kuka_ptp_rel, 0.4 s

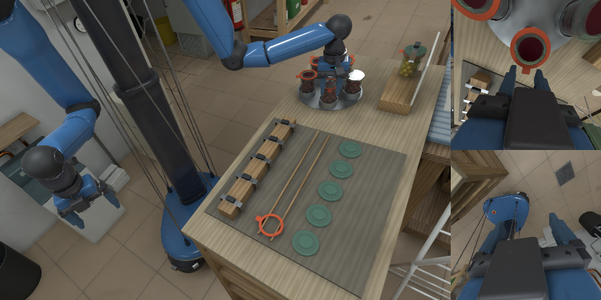R joints 17 -16 128 0 -112 -17, 315 -288 135, 0 0 -100, 0 -100 0, 94. L joints 54 12 93 0 -104 79, 332 561 106, -1 0 -100, 74 67 0, 40. Torso joints 830. Base. Camera 871 -75 719, -65 23 -73, 51 84 -19

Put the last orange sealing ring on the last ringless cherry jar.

R: PTP_REL {A1 0.06, A2 0.04, A3 -0.05, A4 0.01, A5 0.00, A6 -0.05}
L: PTP_REL {A1 -5.18, A2 -3.10, A3 5.51, A4 0.40, A5 -2.59, A6 -3.72}
